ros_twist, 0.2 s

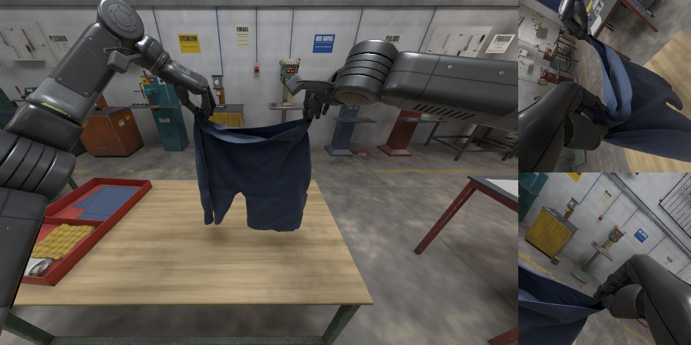R 579 -144 1366, 52 0 -85, 85 6 52, 0, tips 11 50 122, 22 48 125, 2 54 128, -13 47 122, -28 49 109. L 579 158 1367, 32 -2 -95, -9 100 -5, 0, tips 12 -50 120, 22 -58 126, 2 -58 126, -12 -49 122, -28 -51 109. Base. Camera 83 -1 1496, 84 -1 -54, -1 -100 0

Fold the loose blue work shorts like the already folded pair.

right_twist: {linear: {x: -0.019, y: -0.011, z: -0.033}, angular: {x: 0.03, y: 0.07, z: -0.11}}
right_gripper: {position: 0.000}
right_thumb: {thumb_x: 0.000, thumb_y: 0.000, thumb_z: 0.000}
right_index: {index_x: 0.000, index_y: 0.000, index_z: 0.000}
right_middle: {middle_x: 0.000, middle_y: 0.000, middle_z: 0.000}
right_ring: {ring_x: 0.000, ring_y: 0.000, ring_z: 0.000}
right_little: {little_x: 0.000, little_y: 0.000, little_z: 0.000}
left_twist: {linear: {x: -0.018, y: 0.007, z: -0.037}, angular: {x: 0.17, y: 0.11, z: -0.47}}
left_gripper: {position: 0.000}
left_thumb: {thumb_x: 0.000, thumb_y: 0.000, thumb_z: 0.000}
left_index: {index_x: 0.000, index_y: 0.000, index_z: 0.000}
left_middle: {middle_x: 0.000, middle_y: 0.000, middle_z: 0.000}
left_ring: {ring_x: 0.000, ring_y: 0.000, ring_z: 0.000}
left_little: {little_x: 0.000, little_y: 0.000, little_z: 0.000}
cmd_vel: {linear: {x: 0.000, y: 0.000}, angular: {z: 0.00}}
